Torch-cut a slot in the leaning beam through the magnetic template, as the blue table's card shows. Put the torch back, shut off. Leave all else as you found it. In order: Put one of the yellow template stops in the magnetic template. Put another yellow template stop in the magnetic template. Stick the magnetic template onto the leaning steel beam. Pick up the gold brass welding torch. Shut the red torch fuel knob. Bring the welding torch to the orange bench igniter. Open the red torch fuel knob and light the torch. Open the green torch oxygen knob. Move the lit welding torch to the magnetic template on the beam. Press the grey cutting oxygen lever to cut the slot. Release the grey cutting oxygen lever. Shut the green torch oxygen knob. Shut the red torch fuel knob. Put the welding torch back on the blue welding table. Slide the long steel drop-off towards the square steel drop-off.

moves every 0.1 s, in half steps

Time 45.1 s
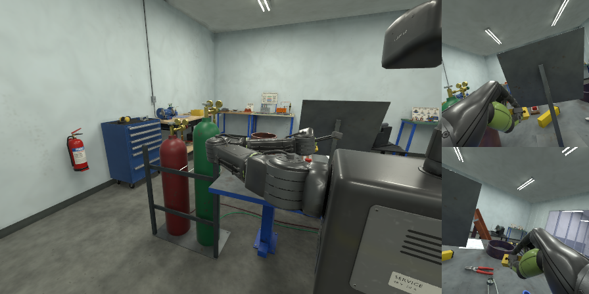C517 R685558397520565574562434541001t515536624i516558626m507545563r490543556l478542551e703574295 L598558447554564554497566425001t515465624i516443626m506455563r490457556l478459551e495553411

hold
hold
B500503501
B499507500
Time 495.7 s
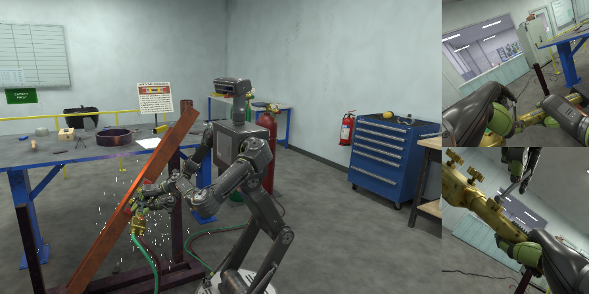C517 R385700583431559458446420476000t576559600i520534582m506528575r492525573l481525574e459659672 L408670570456588519590542514026t515481625i515425626m506457574r490460566l478461559e488631497

hold
R506488502 L504494499
hold
R506488500
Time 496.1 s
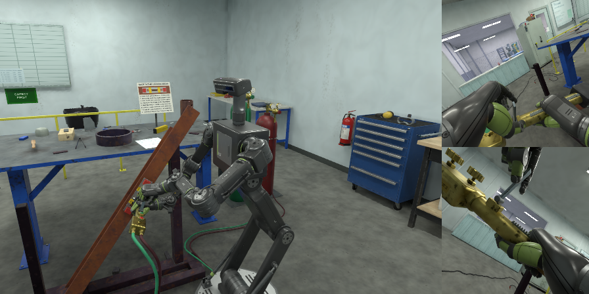C517 R386700583431559458446420476000t576559600i520534582m506528575r492525573l481525574e459659672 L408669570456588519590542514026t515481625i515425626m506457574r490460566l478461559e488631497

L504496499
R504488501
hold
hold
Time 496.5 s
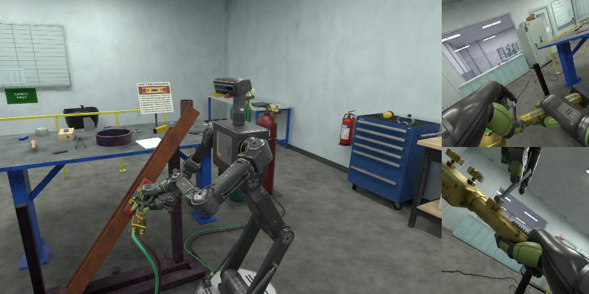C517 R386700583431559458446419476000t576559599i520534582m506528575r492525573l481525574e459659672 L408669571456588519590542514026t515481625i515425626m506457574r490460566l478461559e488631497

hold
L508492488
L515486476
L517482470
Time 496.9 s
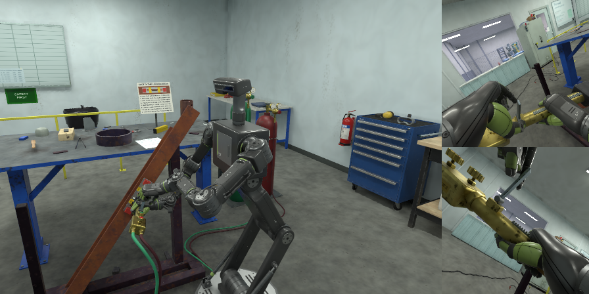C517 R386700583431559458446419476000t576559600i520534582m506528575r492525573l481525574e459659672 L410668567456588519590542514026t515481625i515425626m506457574r490460566l478461559e490631494

L518484472
L524494485
L530504498501500498500
L533510503e508504494
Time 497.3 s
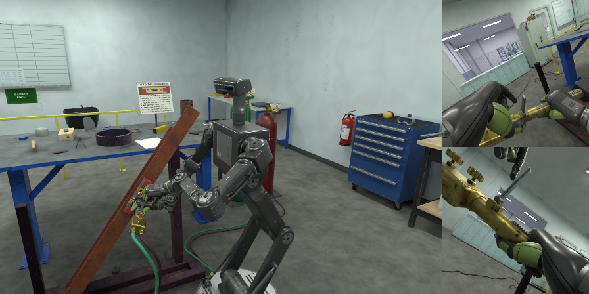C517 R386700583431559458446419476000t576559600i520534582m506528575r492525573l481525574e459659672 L415668565457588520590541514026t515481625i515425626m506457574r490460566l478461559e493631491

L530512506
L515510518
L500510532
L491512539
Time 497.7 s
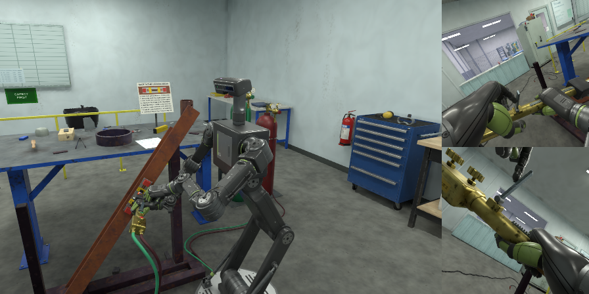C517 R386700583431559458446420476000t576559600i520534582m506528575r492525573l481525574e459659672 L416671570456588519590541514026t515481625i515425626m506457574r490460566l478461559e492633493

L489516537
L490520530
L490522524e487510525
L492522518e488506521
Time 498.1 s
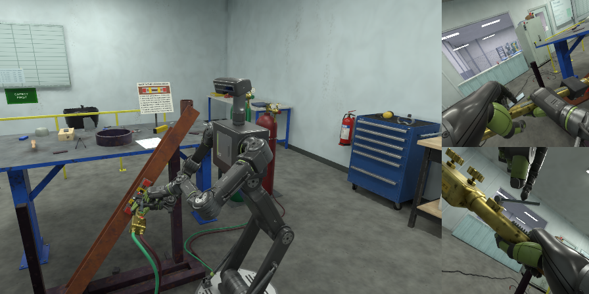C517 R386700583431559458446419476000t576559600i520534582m506528575r492525573l481525574e459659672 L413676576457588519590541514026t515481625i515425626m506457574r490460566l478461559e489636500

L492518512
L494514506
L497510503
L501508503
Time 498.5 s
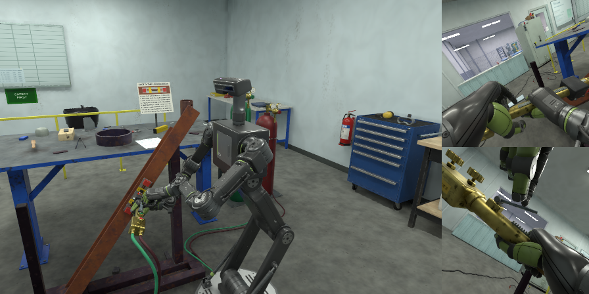C517 R385701584431559458446420476000t576559600i520534582m506528575r492525573l481525574e459659672 L411678577456588519590542514025t515481625i515426625m506457574r490460566l478461559e488638502

Li500498500
hold
Li500497500
hold
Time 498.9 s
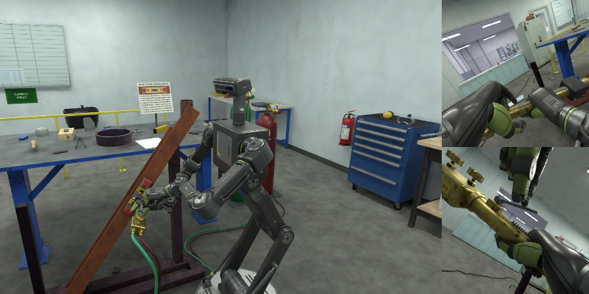C517 R385701584431559458446420476000t576558600i520534582m506528575r492525573l481525574e459659672 L411678577455587519589542515025t515481625i515426625m506457574r490460566l478461559e488638502

R509482486 L509496493i500498501
R514478467 L517484476
R518476449 L523470459
R518480441 L525460445500504500500e521466446
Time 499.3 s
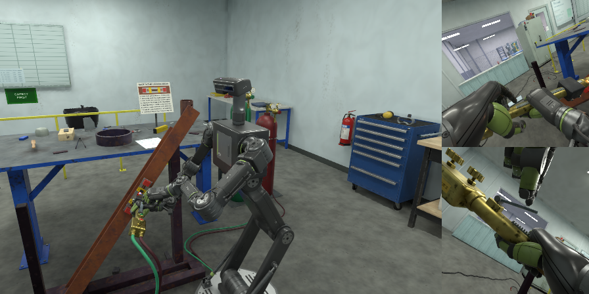C517 R387698576431559458446419476000t576559600i520534582m506528575r492525573l481525574e460661668 L414674571456588520590541514026t515481625i515424626m506457574r490460566l478461559e491636498

R518482436 L520458437501508498500i500502500e527454435
R518484436 L511464432503512497500e534448431
R515482438 L504468427503516497500
R515484438 L501474424504518495500
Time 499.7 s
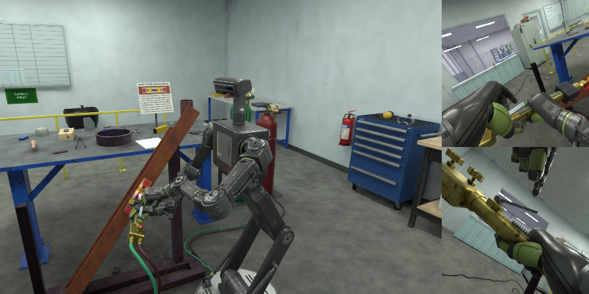C517 R390697562431559458446419476000t576559600i520534582m506528575r492525573l481525574e460665658 L416667556461588525592539506025t515481625i515425626m506457574r490460566l478461559e498626483

R516484436 L499476423506518496500
R516484436 L497480423506518496500
R515484438 L497480423504518495500
R517484438 L496480425504518495500e523424470
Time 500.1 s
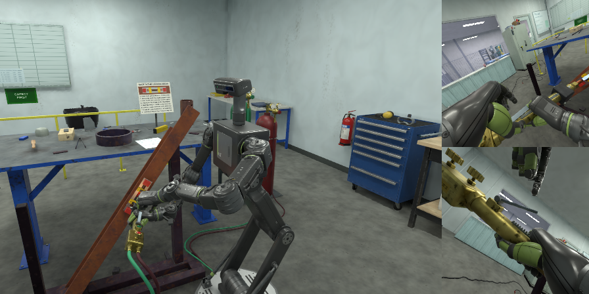C517 R392696548431559459446420476000t576559600i520534582m506528575r492525573l481525574e461667646 L415664539468589533593536494025t515481625i515425626m506457574r490460566l478461559e508614473

R515482438492498493500 L495480424505518498500e514410477
R515482439 L496482427505516498500
R514482441 L497482429503514497500
R513482445e495490441 L499484436503512497500
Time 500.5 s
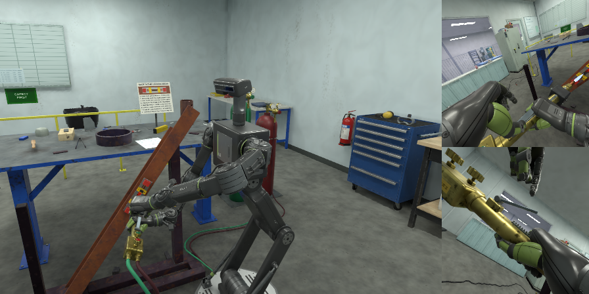C517 R395695534431559458446419476000t576559600i520534582m506528575r492525573l481525574e461667633 L415660523474588540593534485025t515481625i515425626m506457574r490460566l478461559e510594470

R512484453e494488449 L500486445503510497500
R511484463e500492458 L500488458501510498500
R508488477e502498471 L500492475
R505486493e497500484 L503494492
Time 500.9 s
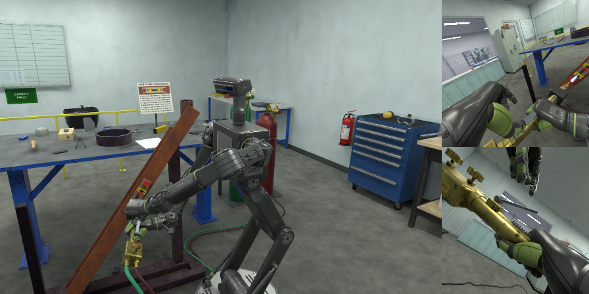C517 R396695526431559458446419476000t576559600i520534582m506528575r492525573l481525574e461665624 L414659514477588542592533480025t515481625i515425626m506457574r490460566l478461559e507582472

Re499500496 L504496501
hold
R505490504
hold
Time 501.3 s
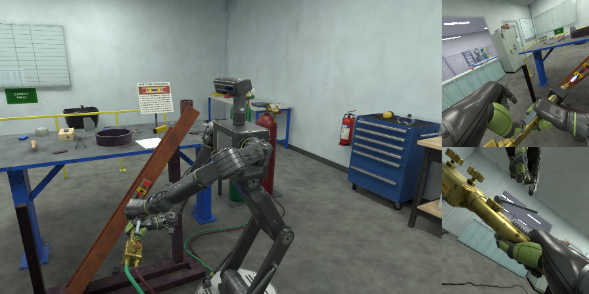C517 R396694527431559458446419476000t576559600i520534582m506528575r492525573l481525574e461665624 L415659514477588542592533480025t515481625i515425626m506457574r490460566l478461559e507582472

hold
L502498507
L503498510
R502488505492500493500 L504498508500502500500
